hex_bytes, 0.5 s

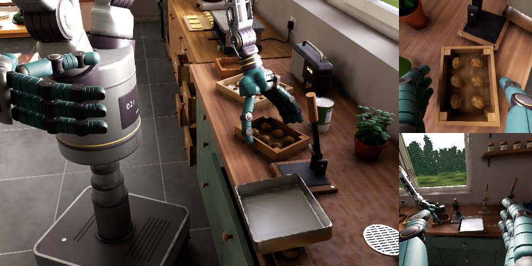R -229 347 750, 96 7 26, 25 6 -97, 202, tips 0 -119 232, 37 116 235, 0 116 235, -37 116 235. L 270 779 1273, 32 87 -38, -81 5 -58, 199, tips 0 115 232, 37 -113 235, 0 -113 235, -37 -113 235. Camera 845, 0 53 85, 100 0 0

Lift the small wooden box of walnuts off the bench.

8017FD7FC8008008000008008008008008008008008008008008008007BA8108F480080080003E800800800800800800800800800800800800
